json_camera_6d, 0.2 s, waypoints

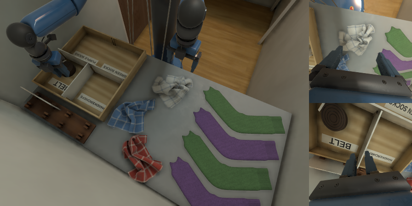R -417 -135 704, 4 37 93, 100 -5 -2, 26. L 110 -163 628, 4 37 93, 87 44 -22, 94. Base. Camera 731, -4 -37 -93
{"right": {"position": [-0.417, -0.135, 0.704], "rotation": [-0.033, -0.928, 0.372, 0.999, -0.046, -0.025], "gripper": 0.026}, "left": {"position": [0.110, -0.163, 0.628], "rotation": [0.494, -0.814, 0.306, 0.868, 0.445, -0.220], "gripper": 0.094}, "base": [0.000, 0.000, 0.000]}

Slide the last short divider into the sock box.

{"right": {"position": [-0.430, -0.130, 0.697], "rotation": [-0.163, -0.914, 0.372, 0.986, -0.166, 0.024], "gripper": 0.026}, "left": {"position": [0.110, -0.162, 0.628], "rotation": [0.494, -0.814, 0.306, 0.868, 0.445, -0.220], "gripper": 0.094}, "base": [0.000, 0.000, 0.000]}
